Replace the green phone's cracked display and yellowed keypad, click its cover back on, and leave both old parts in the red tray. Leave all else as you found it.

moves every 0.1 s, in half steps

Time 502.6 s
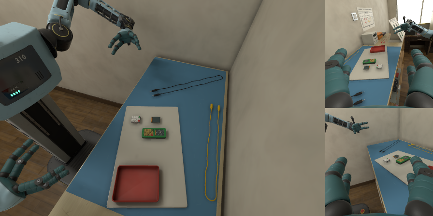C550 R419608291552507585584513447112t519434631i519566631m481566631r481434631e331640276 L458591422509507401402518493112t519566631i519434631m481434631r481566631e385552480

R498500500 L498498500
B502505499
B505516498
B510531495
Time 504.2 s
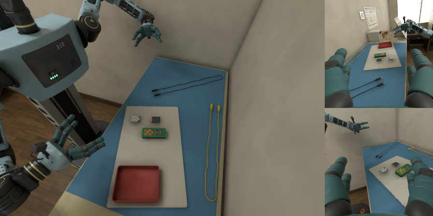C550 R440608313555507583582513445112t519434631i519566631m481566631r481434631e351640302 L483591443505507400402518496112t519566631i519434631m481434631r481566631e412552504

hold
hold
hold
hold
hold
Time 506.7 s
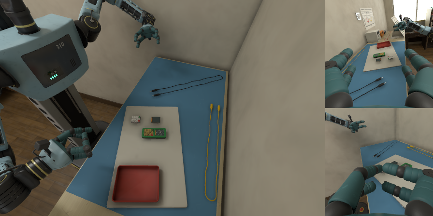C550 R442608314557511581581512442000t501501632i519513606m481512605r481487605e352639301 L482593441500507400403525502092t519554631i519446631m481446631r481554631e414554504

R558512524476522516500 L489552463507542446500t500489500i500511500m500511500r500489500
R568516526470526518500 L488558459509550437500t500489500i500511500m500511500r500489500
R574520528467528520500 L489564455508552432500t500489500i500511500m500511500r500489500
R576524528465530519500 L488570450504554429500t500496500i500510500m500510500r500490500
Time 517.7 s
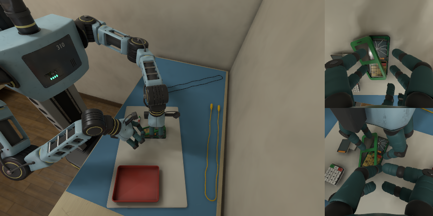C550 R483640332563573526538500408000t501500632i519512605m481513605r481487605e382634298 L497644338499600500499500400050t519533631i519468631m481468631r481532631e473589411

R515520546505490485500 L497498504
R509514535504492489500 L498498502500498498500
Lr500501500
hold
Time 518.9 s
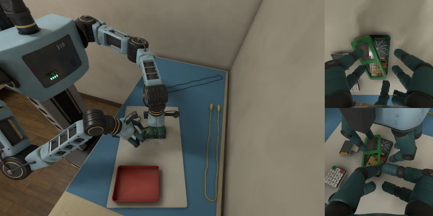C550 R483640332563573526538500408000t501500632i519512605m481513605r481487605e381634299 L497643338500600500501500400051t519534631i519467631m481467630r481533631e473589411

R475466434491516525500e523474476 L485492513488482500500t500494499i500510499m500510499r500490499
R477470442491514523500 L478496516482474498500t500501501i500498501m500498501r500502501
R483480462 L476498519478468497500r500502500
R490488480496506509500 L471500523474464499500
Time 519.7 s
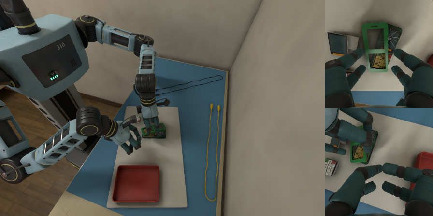C550 R479636323556581519531500405000t501500632i519512605m481513605r481487605e385630295 L490643343506598479531478407053t519534631i519465631m481466631r481534631e478594429

L486498507490486500500
hold
hold
hold
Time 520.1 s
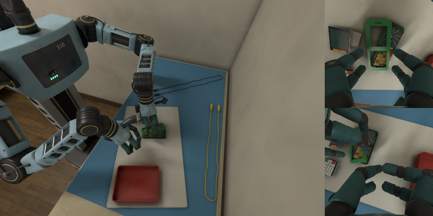C550 R479636323556581518531500405000t501500632i519512605m481513605r481487605e385630295 L489643343507597476535475410053t519534631i519465631m481466631r481534631e478595432

L500500502
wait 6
L500508498
L503516496
L503522496
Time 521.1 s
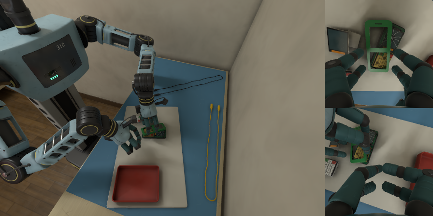C550 R479636323556581518531500405000t501500632i519512605m481513605r481487605e385630295 L490644343507597476535475410053t519534631i519465631m481466631r481534631e478595432

L503522496
L501520496
L501518496
L498512498
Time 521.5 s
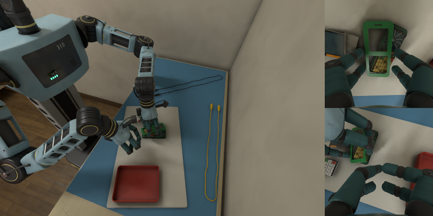C550 R479636323556581518531500405000t501500632i519512605m481513605r481487605e385630295 L490647342507597476535475410053t519534631i519465631m481466631r481534631e478596431

hold
hold
Lt500495500i500505500m500505500r500495500
hold
Lt500495500m500505500r500495500
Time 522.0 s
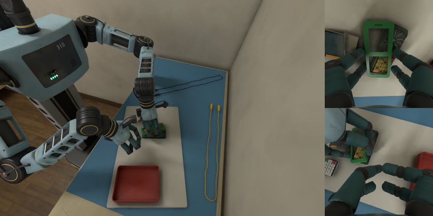C550 R479636323556581518531500405000t501500632i519512605m481513605r481487605e385630295 L490648342507597477535476410049t519531631i519466631m481468631r481532631e478597431

Lt500495500i500505500m500501500r500495500
Lt500500499r500501500
Lt500501500i500505500r500501500
Lt500487497i500520496m500521495r500481495
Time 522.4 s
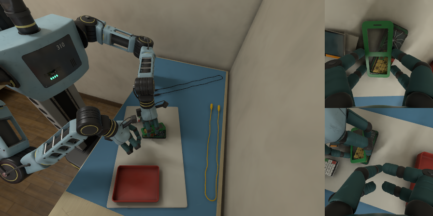C550 R479636323556581518531500405000t501500632i519512605m481513605r481487605e385630295 L490648342507597477535476410047t519530631i519467631m481468631r481531631e478597431

Lt500473491i500538486m500539484r500461484
Lt500464484i500549474m500550472r500450472
L498492500m500550471
L498488502t500469485i500545474
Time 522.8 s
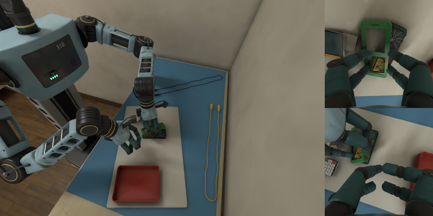C550 R479636323556581518531500405000t501500632i519512605m481513605r481487605e385630295 L490647342508597476535475410030t519522629i519476630m481476630r481522629e478596431

L500486502504500501500t500475490i500537481m500539479r500463480
L500486502510504502500t500487496i500535485m500499503r500483493
L500480500520508504500t500495500i500528491m500487509r500493499
L499474496529512506500t500499501i500520495m500480511r500501502
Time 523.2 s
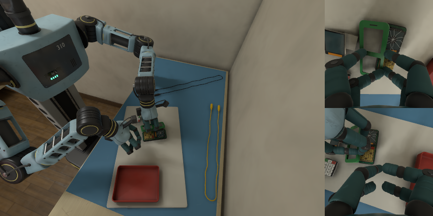C550 R479636323556581518531500405000t501500632i519512605m481513605r481487605e385630295 L490645342506598480534479408030t518516628i519470631m481502620r481513627e478595429

R498498500 L497470493536514505500t500501501i500515496m500477510r500504502
L498470491538516506500t500502501i500509498m500485506
L497472493532514505500t501502501i500506499m500491502r500503501
L497478495526510503500t501502500i500503499m500494500r500504500
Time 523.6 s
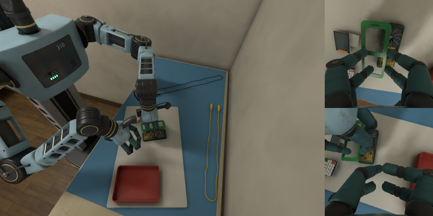C550 R479636323556581518531500405000t501500632i519512605m481513605r481487605e385630295 L490641341502600498527498404033t518522630i519473631m481482630r481519630e476590418

L496486499516506501500t500502500i500501500m500494501r500504501
L498492502i500499500m500495501r500504501
Lt500501500m500496501
Lt500501501i500501501m500498501r500503501
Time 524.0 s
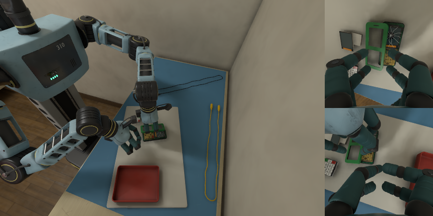C550 R479636323556581518531500405000t501500632i519512605m481513605r481487605e385630295 L490639341501600505524505403034t518524630i519473631m481476630r481523631e474588413

hold
hold
Lt500503501i500499501m500498501r500503501
Lt500512503i500489503m500488503r500512503
Lt500527503i500474503m500474503r500527503
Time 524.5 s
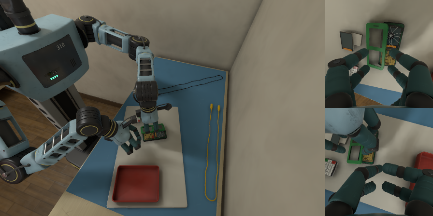C550 R479636323556581518531500405000t501500632i519512605m481513605r481487605e385630295 L490639341502600505524505403040t518528632i519472632m481472632r481528632e474588413

Lt500532500i500465500m500465500r500535500
Lt500529497i500469497m500469497r500531497
hold
hold
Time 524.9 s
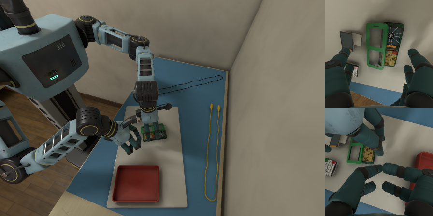C550 R479636323556581518531500405000t501500632i519512605m481513605r481487605e385630295 L490639341502600505524505403110t518563632i519437632m481438632r481562632e474588413

hold
hold
Lt500489500i500511500m500512500r500489500
Li500512500
Lt500490500m500512500r500489500
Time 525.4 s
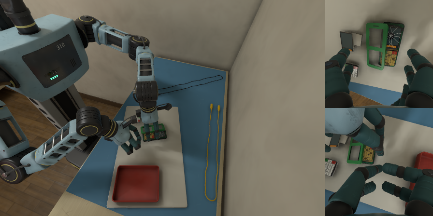C550 R479636323556581518531500405000t501500632i519512605m481513605r481487605e385630295 L490639341502600505524505403099t518557632i519442632m481442632r481558632e474588413

Lt500490499i500510499m500510499r500490499
Lt500490500i500510500m500511499r500490500
Lt500490496i500511497m500511494r500490497
Lt500488488i500511490m500513487r500489490
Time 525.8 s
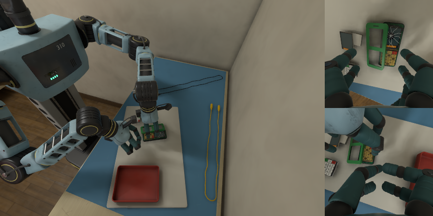C550 R479636323556581518531500405000t501500632i519512605m481513605r481487605e385630295 L490639341502600505524505403076t518545631i519453631m481455630r481547631e474588413

Lt500487485i500514485m500507491r500486485
Lt500495492i500505491m500505492r500494491
Lt500495494i500505493m500506494r500495493
Lt500499500i500501500m500503499r500499500
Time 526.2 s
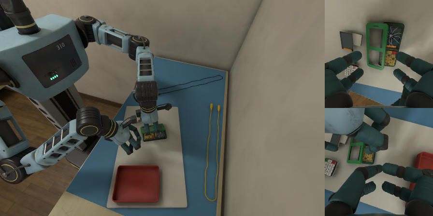C550 R479636323556581518531500405000t501500632i519512605m481513605r481487605e385630295 L490639341502600505524505403054t518534618i519464619m481464619r481536619e474588413

Lt500491497i500513497m500513497r500487497
Lt500498499i500505499m500504499r500496499
Lt500493496i500512495m500512495r500488495
L502502502498502500500t500501499i500498499m500498499r500502499
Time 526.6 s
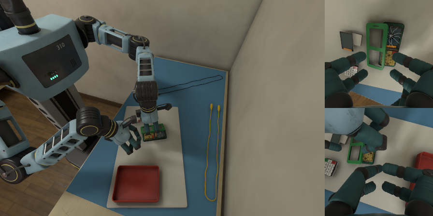C550 R479636323556581518531500405000t501500632i519512605m481513605r481487605e385630295 L490639341502600505524505403040t519529616i519472617m481473617r481528617e474588413

L505504507492502498500t500503500i500496499m500495499r500504499
L508510510484502499500t500505501m500493500r500506500
L511514515478504497500i500496499
L514518519474504497500
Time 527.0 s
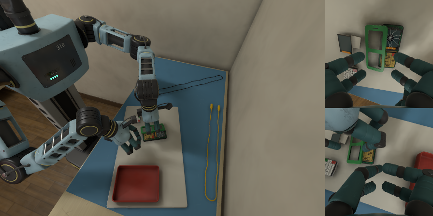C550 R479636323556581519531500405000t501500632i519512605m481513605r481487605e385630295 L491641341502600499523499403046t519532615i519469616m481469616r481531616e476589417

L516520520470504496500
L518520520470504496500
L518520520468504495500
L517518518470504496500
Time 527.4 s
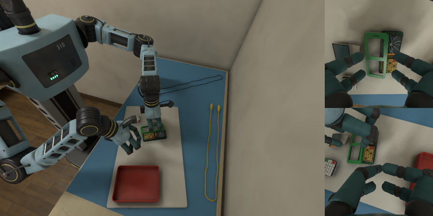C550 R479636323556581519531500405000t501500632i519512605m481513605r481487605e385630295 L494644344505599484521483404047t519532615i519468615m481468616r481532616e478593428

L515516515474504497500
L512512513482502498500
hold
hold
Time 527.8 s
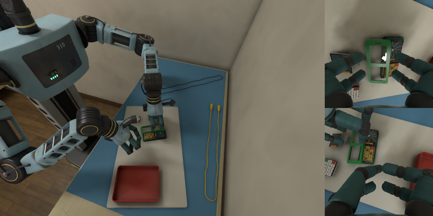C550 R479636323556581518531500405000t501500632i519512605m481513605r481487605e385630295 L496646346506596473519472406047t519532615i519468615m481468616r481532616e479596436

hold
hold
L498508498
L499518496498500500500
L500526492
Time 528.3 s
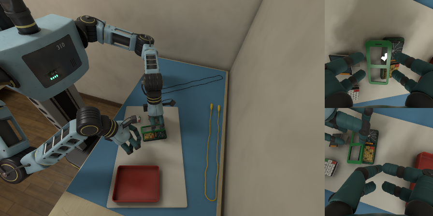C550 R479636323556581518531500405000t501500632i519512605m481513605r481487605e385630295 L497647345506596472519472406047t519532615i519468615m481468616r481532616e478596436

L500526492t500496497i500504497m500504496r500496496
L499522494t500495499i500508498m500508498r500493498
L499516496t500497497i500503497m500504497r500497497
L498510500t500494497i500510496m500510496r500491496
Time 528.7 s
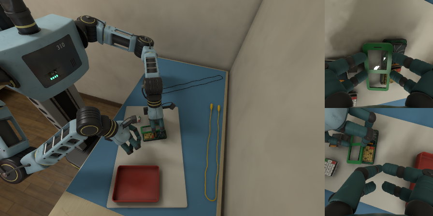C550 R479636323556581518531500405000t501500632i519512605m481513605r481487605e385630295 L497651344506596472519471406038t519528614i519473613m481473613r481527614e478598435

L498508500
Lt500496498i500506497m500506497r500494497
Lt500502500i500496500m500497500r500503500
Lt500503500m500496500
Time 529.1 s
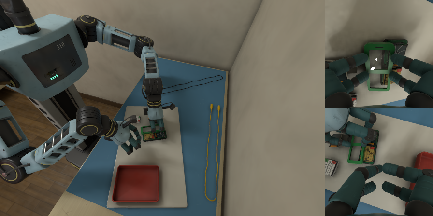C550 R479636323556581518531500405000t501500632i519512605m481513605r481487605e385630295 L497651344506596471519470406035t519526611i519475612m481475612r481526611e478598435

Lt500494497i500508496m500509496r500491496
Lt500486492i500521488m500520488r500480489
Lt500481487i500527480m500527480r500473481
Lt500482488r500474481
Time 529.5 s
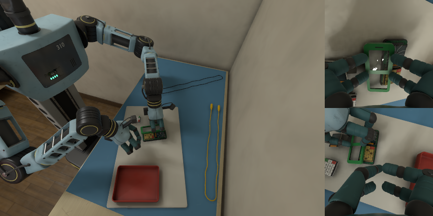C550 R479636323556581518531500405000t501500632i519512605m481513605r481487605e385630295 L497651344506595471519470406034t519525610i519475611m481475611r481525610e478598435

L498502502
L498496502
L498490502504500499500
L498484500510500500500
L499478496518500502500
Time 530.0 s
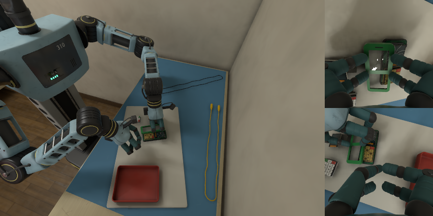C550 R479636323556581518531500405000t501500632i519512605m481513605r481487605e385630295 L497650344506596472519472406034t519525610i519475611m481475611r481525610e478598434

L499474494527500506500
L500472492533500507500
L498470491537500508500
L498472491535500507500
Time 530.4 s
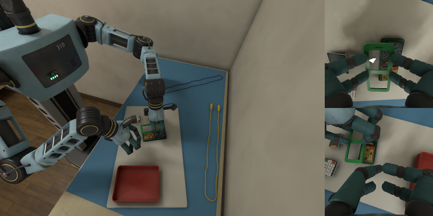C550 R479636323556581518531500405000t501500632i519512605m481513605r481487605e385630295 L497647343502599487520487403034t519525610i519475611m481475611r481525610e477593425

L497474493530500504500
L497482495522500503500
L498488500
hold
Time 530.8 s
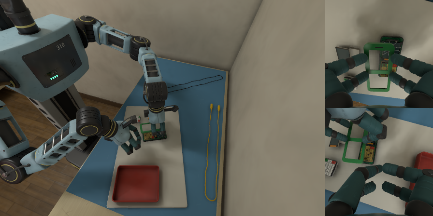C550 R479636323556581518531500405000t501500632i519512605m481513605r481487605e385630295 L497644342500600501520501402034t519525610i519475611m481475611r481525610e475590416

hold
hold
hold
Rt501497501i500502503m500502503r500498503
Rt505481505i500512515m500512515r500488515
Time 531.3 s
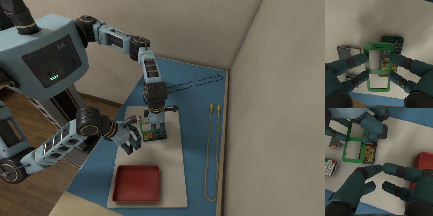C550 R479636323556581518531500405000t502499633i519513607m481514607r481486607e385630295 L497643342500600502520502402034t519525610i519475611m481475611r481525610e475589415

Rt511458505i500532525m500532525r500468525
Rt514444500i500544523m500544523r500456523
Rt512454495i500539513m500539513r500461513
Rt507471493
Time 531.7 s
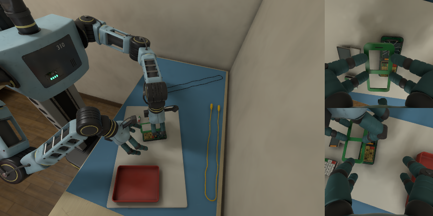C550 R479636323556581518531500405098t516442634i519556632m481556632r481444632e385630295 L497643342500600502520502402034t519525610i519475611m481475611r481525610e475589415

Rt504488495i500515499m500514499r500486499
Rt502495498
hold
Ri500501500 L503494507
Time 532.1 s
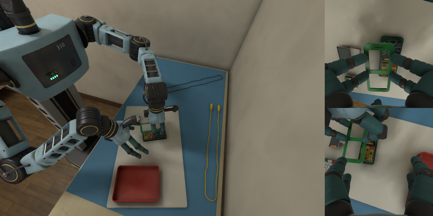C550 R479636323556581518531500405112t519434631i519566631m481566631r481434631e385630295 L497643342500600502520502402034t519525610i519475611m481475611r481525610e475589415

L509486514498500498500
R503498505t500512500i500488500m500488500r500512500 L524482532495500493500
R511498508500502502500 L543482556493500486500
R520496514497504504500t500510500i500489500m500489500r500511500 L562486576490500481500
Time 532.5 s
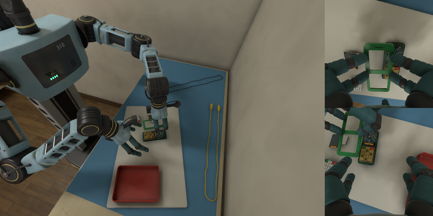C550 R480636323556581518531500405096t519444632i519556632m481556632r481444632e385630295 L501641347504600499520499402034t519525610i519475611m481475611r481525610e477589419

R525496517497506505500t500510499i500490499m500490499r500510499 L577490594488500477500
R527496518497506505500t500510500i500489500m500489500r500511500 L583494601488500477500
R527496518499506506500t500511496i500489496m500489495r500511495 L585498603488500477500
R527496516499506504500t500512487i500489489m500488488r500512488 L587502604488500477500
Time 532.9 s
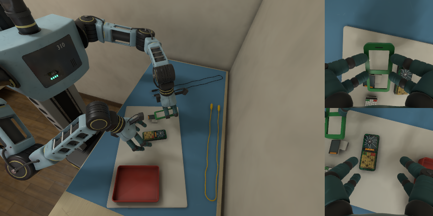C550 R484636326553583516528500404072t519457630i519544630m481544629r481456629e391629297 L514640362516598493519490402034t519525610i519475611m481475611r481525610e480588436

R527496516499506504500t500516482i500485484m500483482r500516483 L587504604489500475500
R527496516497506505500t500514484i500485483m500486484r500514484 L585506601489500475500
R525496515497506505500t500510490i500488487m500489488r500511488 L582506599490500478500
R525496515497506505500t500502499i500497499m500498499r500503499 L570506586492500480500
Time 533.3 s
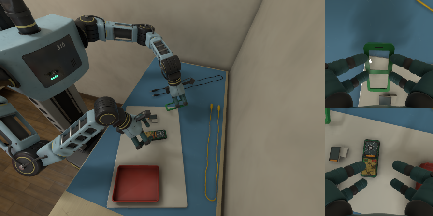C550 R489635328551585513525500403039t519473611i519528613m481528612r481472612e396626299 L527642377528595487517482403034t519525610i519475611m481475611r481525610e479589451

R525498515499506506500t500509496i500486495m500486494r500514494 L557506569493500484500
R527498516499506506500t500502499i500496499m500497499r500503499 L537502549
R527500516t500509494i500486491m500486492r500514492 L521500527497500493500
R525500515499504504500t500498499i500503497m500503498r500497498
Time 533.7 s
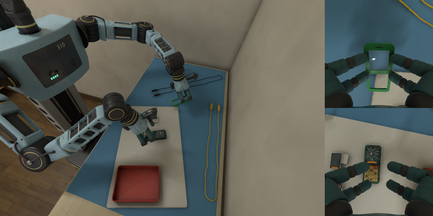C550 R493636330549587511522500402023t519479608i519519609m481519609r481481609e401624302 L534642384533593485516478404034t519525610i519475611m481475611r481525610e477589459

R526500514500504502500t500496501i500505500m500505500r500495500e527478506 L501500504
R526500514500504502500i500508502e527476506
R526502514500504502500
R526502514499504504500 L498498500
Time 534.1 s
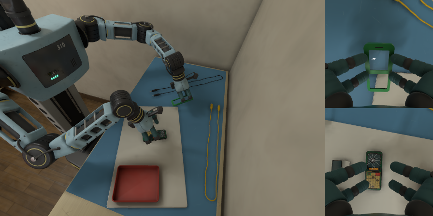C550 R497636332548587510520500402035t519474610i519525610m481525610r481475610e405621303 L534642385534593485516478404034t519525610i519475611m481475611r481525610e477590460

R525502515499504504500
R525504515499504504500 Lt500483490i500527479m500527479r500474482
R526504514500504502500
R525506515500504502500
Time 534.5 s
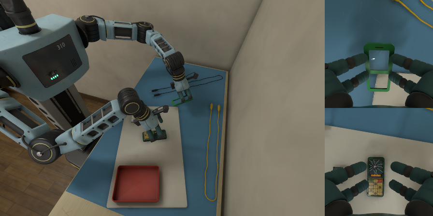C550 R502637335546589508518500402036t519474610i519526610m481525610r481474610e410618306 L534642385534593485516478404034t519525610i519475611m481475611r481525610e477589460

R526506514500504502500
R523508515499504504500e524476513
R522512513499504504500e523474509
R516516510
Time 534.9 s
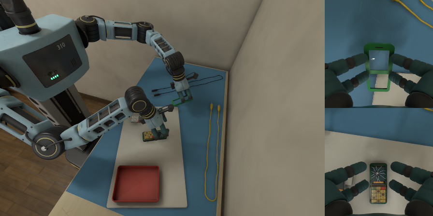C550 R506639337544590507516500401036t519474610i519526610m481525610r481474610e413615308 L534642385534593485516478404034t519525610i519475611m481475611r481525610e477590460

R511522504
R505526503500502500500
R502528502
R500524502
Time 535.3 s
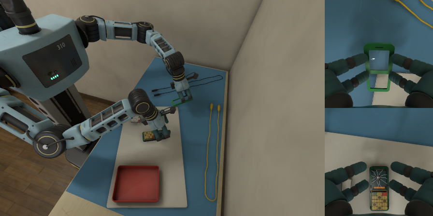C550 R507643338543590507515500401036t519474610i519526610m481525610r481474610e414615309 L534642385534593485516478404034t519525610i519475611m481475611r481525610e477590460

R498516500
hold
hold
hold
hold
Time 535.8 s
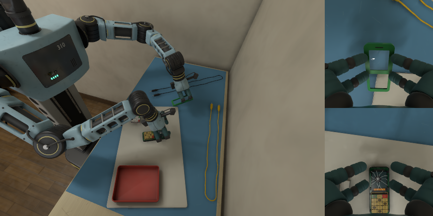C550 R507644338544590507515500401036t519474610i519526610m481525610r481474610e413615309 L534642385534593485516478404034t519525610i519475611m481475611r481525610e477590460

hold
hold
R496498497 L495496497
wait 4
R496510499i500499500
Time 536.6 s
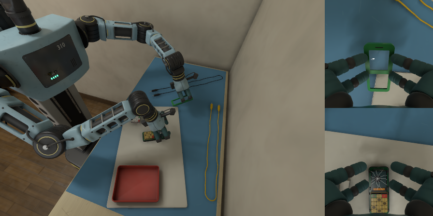C550 R507644337544590507515500401036t519474610i519526610m481525610r481474610e413615309 L534642384534593485516478404034t519525610i519475611m481475611r481525610e477589459

R496520499t500503499i500495498m500495498r500504498
R496528499t500501500i500499500m500499500r500501500
R496530499500498500500t500504498i500494497m500494497r500506497
R498522500t500500499i500502500m500502500r500499500
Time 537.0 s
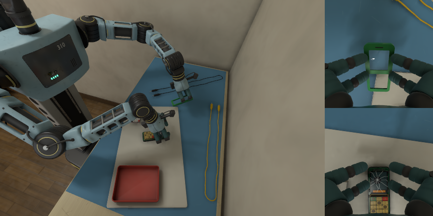C550 R507648338543590507515500401031t519476610i519523609m481523609r481477609e413617309 L534642384534593485516478404034t519525610i519475611m481475611r481525610e477589459

Ri500502500
Rm500503501
Rt500505500i500495500m500496500r500505500
Rt500505500i500495500m500495500r500505500
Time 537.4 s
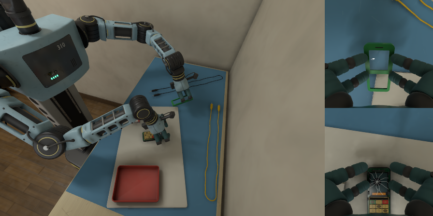C550 R507649338543590507516500401031t519477609i519524609m481524609r481477609e412617309 L534642384534593485516478404034t519525610i519475611m481475611r481525610e477589459

Rt500505500i500495500r500505500
Rt500504500i500496500m500495500r500504500
Rt500503498i500495497m500495497r500506497
Rt500507495i500489493m500488492r500513492
